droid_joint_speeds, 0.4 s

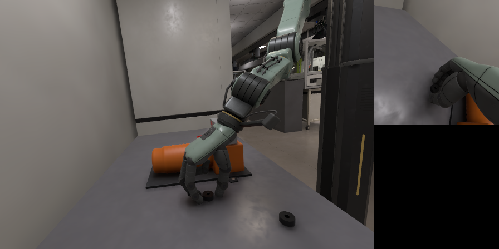R joints -63 38 37 -31 -50 56, 459 602 19, 0 0 -100, 93 38 0, 31, tips 19 31 149, 31 81 150, 8 81 150, -14 49 79. Torso joints 771. Camera 391 964 260, 27 -94 -19, -96 -26 -10

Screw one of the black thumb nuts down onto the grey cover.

[0.00, 0.01, -0.03, -0.01, 0.01, 0.01, 0.80, 0.000, 0.016, 0.000, -0.001, -0.011, -0.002, 0.000, -0.013, 0.000, 0.000, 0.000, 0.000, 0.000]
